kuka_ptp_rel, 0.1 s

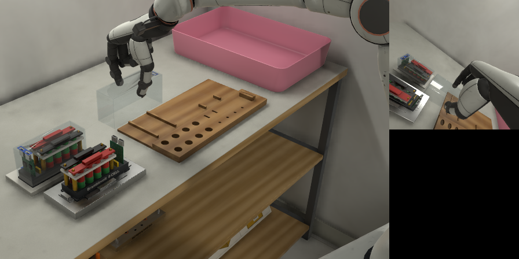R joints -21 19 86 -15 43 -6, 708 265 982, 2 1 -100, 95 30 2, 31, tips 22 30 176, 21 103 178, 9 63 89, -15 61 80, -31 59 72. Torso joints 393. Camera -343 787 1604, 70 -47 -54, -54 -84 4

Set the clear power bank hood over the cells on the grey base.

PTP_REL {A1 -2.56, A2 -0.41, A3 0.37, A4 -2.85, A5 0.26, A6 4.44}
GRIP(16.3)
